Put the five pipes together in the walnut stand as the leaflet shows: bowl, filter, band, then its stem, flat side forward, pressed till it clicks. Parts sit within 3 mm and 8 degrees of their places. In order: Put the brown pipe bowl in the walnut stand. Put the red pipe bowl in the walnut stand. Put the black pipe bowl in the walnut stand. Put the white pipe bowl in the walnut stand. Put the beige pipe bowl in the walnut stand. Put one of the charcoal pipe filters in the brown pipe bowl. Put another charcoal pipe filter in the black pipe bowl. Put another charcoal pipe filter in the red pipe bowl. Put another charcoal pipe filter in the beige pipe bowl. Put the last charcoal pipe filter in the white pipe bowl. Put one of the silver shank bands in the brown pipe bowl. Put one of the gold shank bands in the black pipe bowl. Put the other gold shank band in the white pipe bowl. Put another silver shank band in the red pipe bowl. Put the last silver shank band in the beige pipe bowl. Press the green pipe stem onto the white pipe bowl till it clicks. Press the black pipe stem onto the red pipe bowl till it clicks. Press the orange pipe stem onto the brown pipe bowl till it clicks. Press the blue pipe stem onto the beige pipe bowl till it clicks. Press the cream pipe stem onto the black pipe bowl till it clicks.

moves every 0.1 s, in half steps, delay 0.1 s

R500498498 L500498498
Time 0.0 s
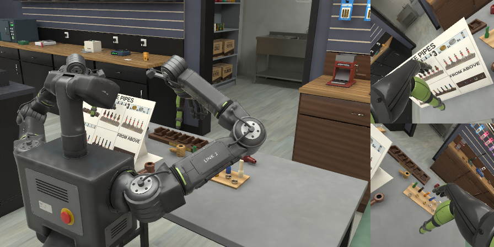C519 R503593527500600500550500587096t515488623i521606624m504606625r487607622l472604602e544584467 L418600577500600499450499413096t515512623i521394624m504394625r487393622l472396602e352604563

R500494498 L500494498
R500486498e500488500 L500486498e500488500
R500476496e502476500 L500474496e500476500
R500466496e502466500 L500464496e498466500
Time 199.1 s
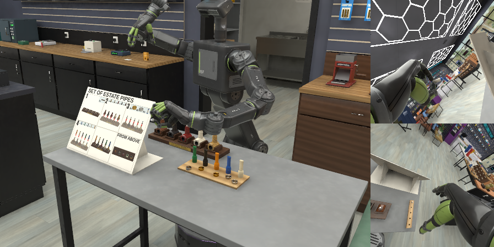C519 R448546677500600500417500444096t515488623i521606624m504606625r487607622l472604602e438536749 L471596535410544493544587480000t517464606i519445608m507456567r490458560l478459555e578591582

hold
B497499504
B487497516
B472494533
B460491548
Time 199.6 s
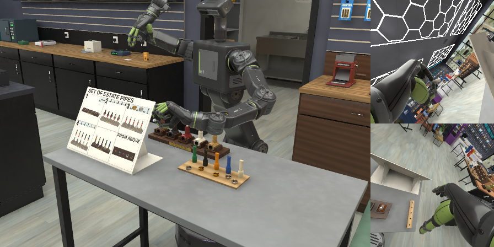C519 R449546675501600500418501442096t515488623i521606624m504606625r487607622l472604602e438536748 L475597535411544491545587481000t517464606i519445608m507456567r490458560l478459555e582591584

B451489559
B446488564
B447488564
B451488559
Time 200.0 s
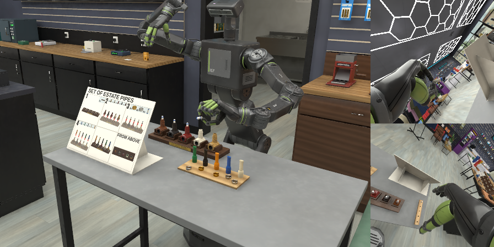C519 R472545676500600500429500429096t515488623i521606624m504606625r487607622l472604602e447536745 L521595541413544476547588489000t517464606i519445608m507456567r490458560l478459555e618591607

B460490549
B473494534
L494502496 B487497517
hold
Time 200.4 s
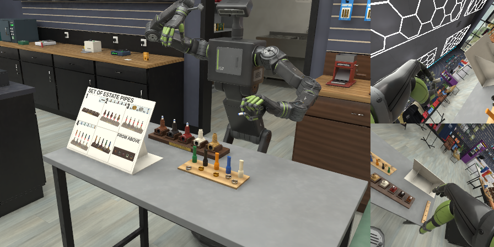C519 R489545679500600500440500420096t515488623i521606624m504606625r487607622l472604602e455536742 L558595553418543463548587496000t517464606i519445608m507456567r490458560l478459555e642591631

hold
hold
hold
hold
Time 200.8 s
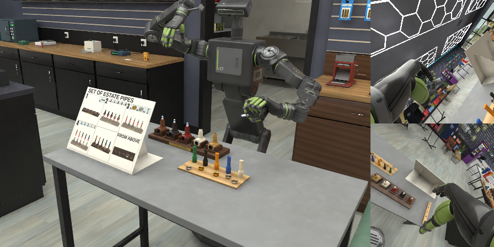C519 R489546676501600501441501419096t515488623i521606624m504606625r487607622l472604602e455536742 L558597551418544463549587497000t517464606i519445608m507456567r490458560l478459555e644591633

hold
hold
hold
R498500500 L490504514494492492500
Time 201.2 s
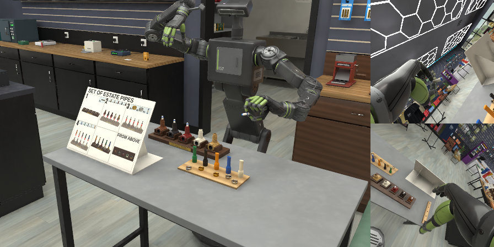C519 R490545678500600500441500419096t515488623i521606624m504606625r487607622l472604602e455536742 L559596553418544463548587496000t517464606i519445608m507456567r490458560l478459555e644591633

L483508530488486484500
L481510542484482478500
L479512548484478476500
L477514548482478476500
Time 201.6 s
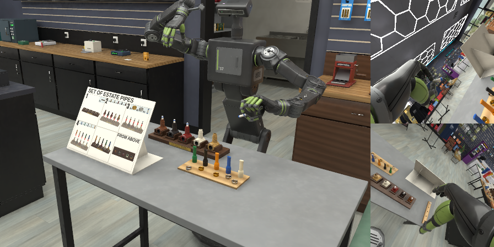C519 R489546678500600500441500419096t515488623i521606624m504606625r487607622l472604602e455536742 L556598557427549453558581495000t517464606i519445608m507456567r490458560l478459555e651590636

L475516544482478476500
L475516542484478476500
L475516544482478476500
L475514544482478476500
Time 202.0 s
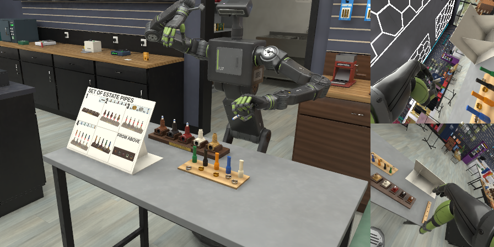C519 R489546678500600500441500419096t515488623i521606624m504606625r487607622l472604602e455536742 L552603566446555436573568497000t517464606i519445608m507456567r490458560l478459555e656588639

L475514544482478476500
L475514544482478476500
L475518542484478474500i501504498l501501500
L475518542484478474500
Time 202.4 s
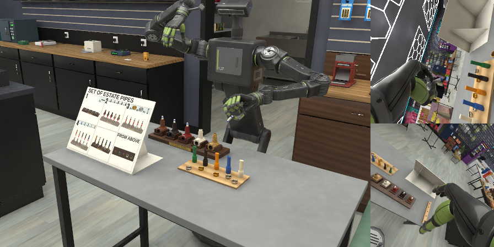C519 R489546678500600500441500419096t515488623i521606624m504606625r487607622l472604602e455536742 L547606574468553421584554502000t517464606i519445608m507456567r490458560l478459555e655586637

L475518542482478476500
L475518542482478476500
L475518542482478474500
L475516542482478474500
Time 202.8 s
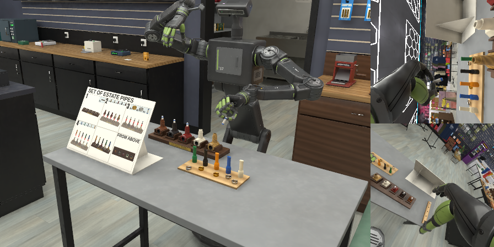C519 R489546678500600500441500419096t515488623i521606624m504606625r487607622l472604602e455536742 L543611582492547412592538511000t517464607i519445608m507456567r490458560l479460555e645591633

L475518542482478476500
L475520540482478476500e420534493
L477524538484478476500
L477526536484478476500
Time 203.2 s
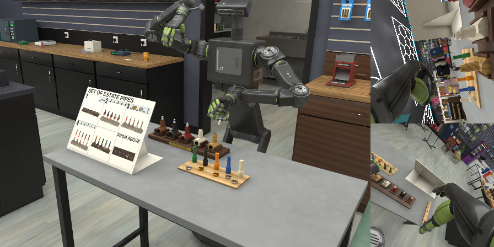C519 R489546678500600500441500419096t515488623i521606624m504606625r487607622l472604602e455536742 L538615591515534407595522523000t517464607i519445608m507456567r490458560l479460555e630599631

L481532534486480480500
L488530524490488488500
L496526514496494494500
L500514506498498498500
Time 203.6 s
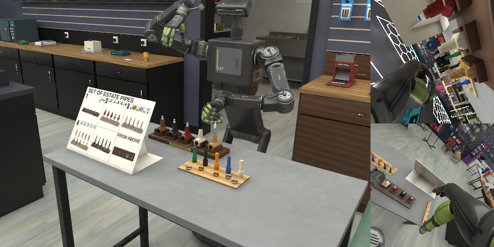C519 R489546678500600500441500419096t515488623i521606624m504606625r487607622l472604602e455536742 L534621597531522408593510534000t517464607i519445608m507456567r490458560l479460555e616606633

hold
L502498500
hold
hold
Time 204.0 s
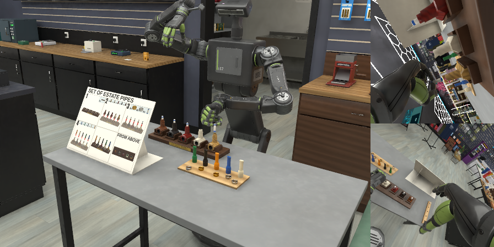C519 R489546678500600500441500419096t515488623i521606624m504606625r487607622l472604602e455536742 L534623597532521408593510535000t517464607i519445608m507456567r490458560l479460555e615607634

hold
L502498500
L504498500
L504498500
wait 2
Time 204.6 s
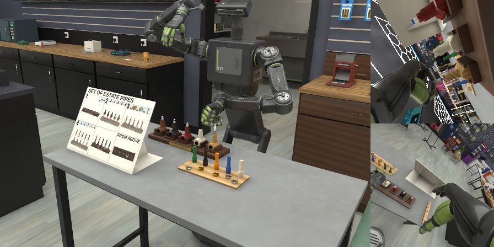C519 R489546678500600500441500419096t515488623i521606624m504606625r487607622l472604602e455536742 L535623597532521408593510535000t517464607i519445608m507456567r490458560l479460555e615607634

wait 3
L502500500506500500500
L502500500510500498500
L502500500512500498500
L500502500512500500500
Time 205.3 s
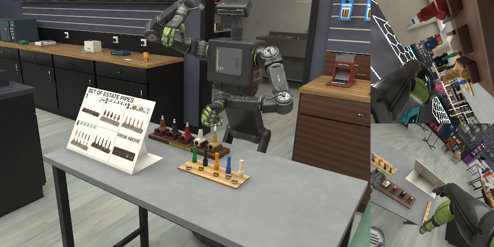C519 R489546678500600500441500419096t515488623i521606624m504606625r487607622l472604602e455536742 L535624597532524409593508535000t517464607i519445608m507456567r490458560l479460555e615607634

L500502500512500500500
L502500500512500500500
L502500500508500500500
L502498502
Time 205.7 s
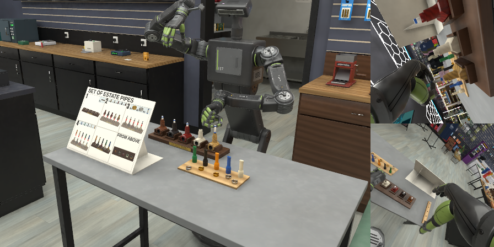C519 R489546678500600500441500419096t515488623i521606624m504606625r487607622l472604602e455536742 L535625597532533411593504536000t517464607i519445608m507456567r490458560l479460555e616606633

hold
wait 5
L500500502
L500502502498500500500
L500504502
